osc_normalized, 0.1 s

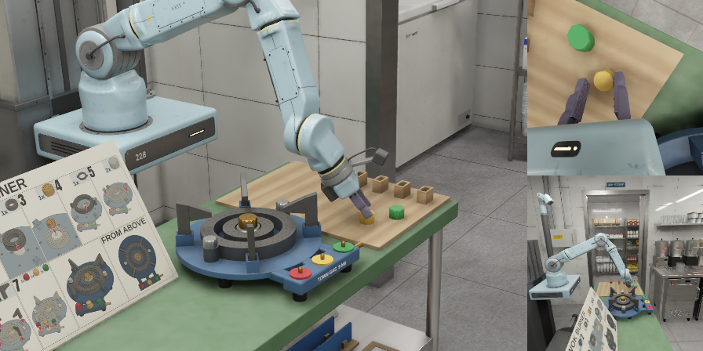R 694 63 40, 45 33 -83, 58 -81 0, 39. Base. Camera 1540 -1277 746, -59 72 -37, 78 62 -4

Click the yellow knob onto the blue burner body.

[-0.003, 0.003, -0.022, 0.000, 0.000, 0.000, -0.07, 0.000, 0.000, 0.000]
